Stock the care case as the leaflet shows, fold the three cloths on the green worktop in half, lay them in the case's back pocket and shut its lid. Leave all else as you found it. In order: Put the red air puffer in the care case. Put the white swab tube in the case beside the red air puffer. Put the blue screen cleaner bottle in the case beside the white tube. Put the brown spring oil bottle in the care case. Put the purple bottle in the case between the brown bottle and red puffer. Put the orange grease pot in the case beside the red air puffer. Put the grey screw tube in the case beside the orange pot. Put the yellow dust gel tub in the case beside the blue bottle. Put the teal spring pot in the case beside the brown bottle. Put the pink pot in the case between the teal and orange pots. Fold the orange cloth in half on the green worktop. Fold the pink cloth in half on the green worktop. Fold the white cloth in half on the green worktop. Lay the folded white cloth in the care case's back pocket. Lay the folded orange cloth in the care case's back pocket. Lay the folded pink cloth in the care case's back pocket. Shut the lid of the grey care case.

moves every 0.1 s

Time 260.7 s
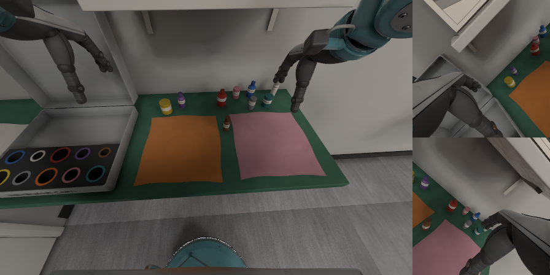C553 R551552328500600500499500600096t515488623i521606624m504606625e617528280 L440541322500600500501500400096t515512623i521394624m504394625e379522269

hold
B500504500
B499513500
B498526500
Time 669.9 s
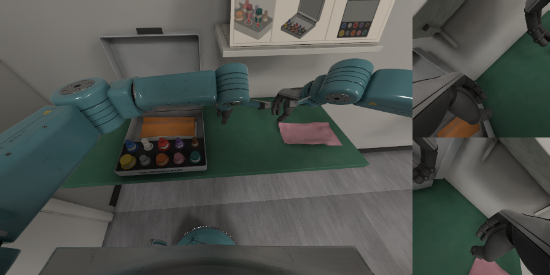C553 R566588343500600500495500600021t515529624i521565626m504565625e625532273 L516588340500600500507500400022t515472624i521435625m504435626e444546307

hold
R501500500 L501500500
hold
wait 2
B500494500
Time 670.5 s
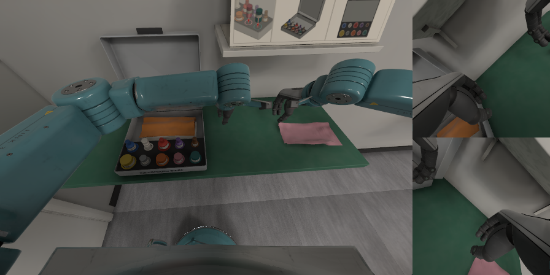C553 R566588343500600500495500600021t515529624i521565626m504565625e625532273 L516588340500600500506500400022t515472624i521435625m504435626e445546307

B501483500
B502471501
B502460501
B502452500
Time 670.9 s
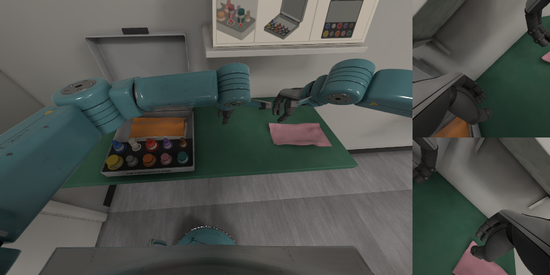C553 R566588343500600500495500600021t515529624i521565626m504565625e623532273 L516588340501600500506500400022t515472624i521435625m504435626e442546306

B503445500
B503440500
B504438501
B504438501
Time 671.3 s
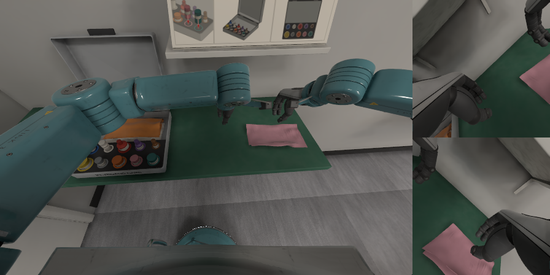C553 R566588343500600500495500600021t515529624i521565626m504565625e621532273 L516588340500600500506500400022t515472624i521435625m504435626e441546306

B503440501
B503445500
B502452500
B502461500
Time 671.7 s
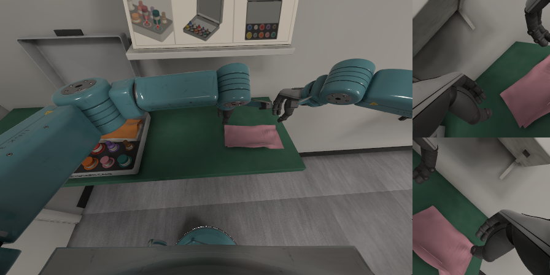C553 R566588343499600500495500600021t515529624i521565626m504565625e623532273 L516588340500600500507500400022t515472624i521435625m504435626e442546306

B502471500
B501482500
B500493500
hold
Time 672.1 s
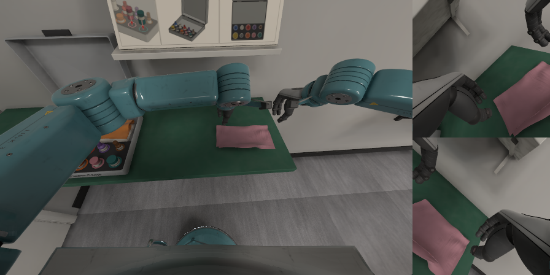C553 R566588343499600500495500600021t515529624i521565626m504565625e625532273 L516588340500600500507500400022t515472624i521435625m504435626e444546307

hold
hold
hold
hold
hold
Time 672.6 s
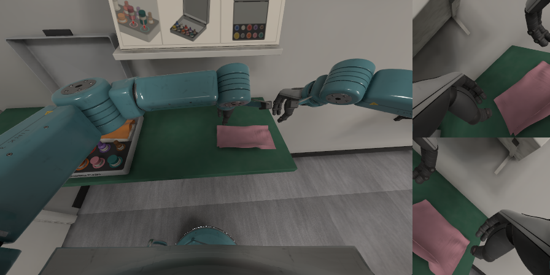C553 R566588343500600500495500600021t515529624i521565626m504565625e625532273 L516588340500600500506500400022t515472624i521435625m504435626e445546307

R500502502t500496500i500505500m500504500 L500502502t500504500i500496500m500496499
R500504504 L501504505
R500508507499501500500 L501508508499501500500m500496500
R500512510498501500500i500501500 L501511511498502500500
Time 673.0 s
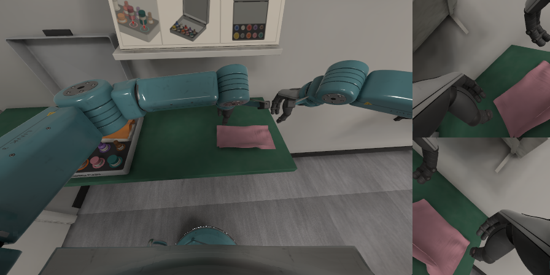C553 R566590345499600499496501600029t515525624i521569626m504569625e624532274 L516590343500600499506499400030t515475624i521431625m504431625e445547307

R500516513498502500500 L501514516498502500500
R500518515498502500500 L501517519498502500500
R500518516498502499500 L502518519498502500500
R500518515 L502518517499502500500
